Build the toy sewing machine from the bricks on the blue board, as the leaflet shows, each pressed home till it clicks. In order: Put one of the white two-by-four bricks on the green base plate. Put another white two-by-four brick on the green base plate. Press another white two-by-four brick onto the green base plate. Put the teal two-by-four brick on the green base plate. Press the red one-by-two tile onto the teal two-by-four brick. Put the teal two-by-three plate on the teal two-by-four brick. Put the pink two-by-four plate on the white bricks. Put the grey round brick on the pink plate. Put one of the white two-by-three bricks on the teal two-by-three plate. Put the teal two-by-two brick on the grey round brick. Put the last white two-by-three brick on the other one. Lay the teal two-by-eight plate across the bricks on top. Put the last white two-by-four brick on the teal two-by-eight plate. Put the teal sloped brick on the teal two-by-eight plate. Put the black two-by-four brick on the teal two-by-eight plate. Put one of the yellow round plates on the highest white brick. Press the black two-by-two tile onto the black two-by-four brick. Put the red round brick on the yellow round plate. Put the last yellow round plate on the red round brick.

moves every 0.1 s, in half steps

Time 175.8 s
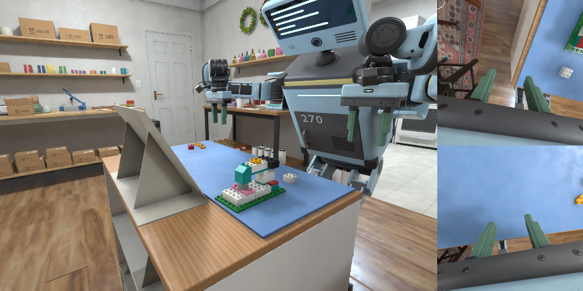C515 R500532480501600501439500579049e495497554 L583530373500600500440500580049e656491352

R490504505
R477508514500498500500
R457514528500496500500
R438520540500494500496
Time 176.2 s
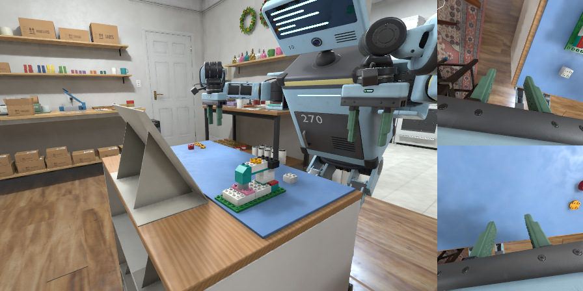C515 R493534484501600501437500578049e496498557 L583530373500600500440500580049e656491352

R424526548500492500500
R419528552500490500500
R415528553500488500500
R415528553500490502500
